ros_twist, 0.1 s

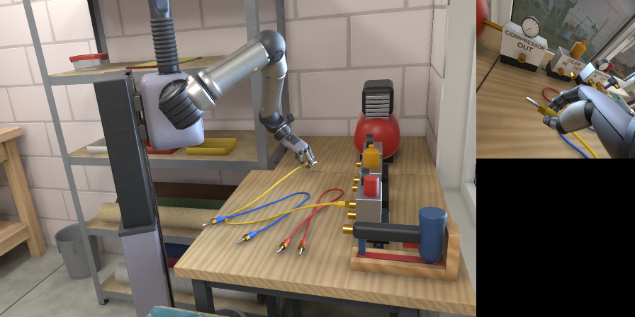R 452 -8 83, 25 13 -96, 45 -90 -1, 11, tips 13 29 104, 20 52 105, 6 52 105, -8 35 47. Base. Camera 40 -1217 558, 14 93 -33, 98 -18 -10

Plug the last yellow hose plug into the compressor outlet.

twist: {linear: {x: 0.057, y: 0.020, z: 0.008}, angular: {x: 0.26, y: 0.01, z: -0.62}}
gripper: {position: 0.000}
thumb: {thumb_x: 0.005, thumb_y: 0.021, thumb_z: -0.009}
index: {index_x: -0.002, index_y: -0.016, index_z: -0.001}
middle: {middle_x: -0.005, middle_y: -0.010, middle_z: 0.000}
ring: {ring_x: 0.000, ring_y: 0.010, ring_z: 0.001}
cmd_vel: {linear: {x: 0.000, y: 0.000}, angular: {z: 0.00}}
